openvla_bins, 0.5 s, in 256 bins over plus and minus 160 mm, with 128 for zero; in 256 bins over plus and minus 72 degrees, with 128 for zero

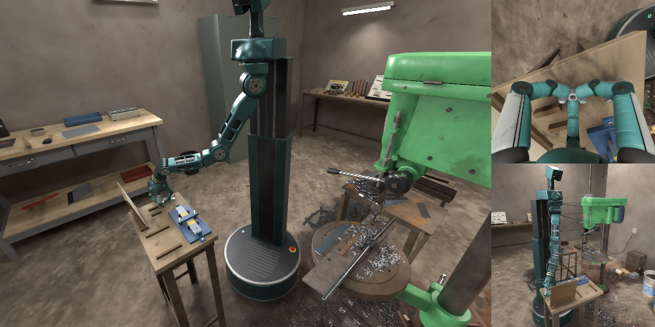R -439 215 1172, 4 88 47, 97 7 -22, 12, tips 0 -14 135, 12 7 135, -14 8 136. Base. Camera 1503, -4 -88 -47

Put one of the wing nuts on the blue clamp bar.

128 121 124 128 128 128 0 128 128 128 128 128 128 129 127 128 128 128 128
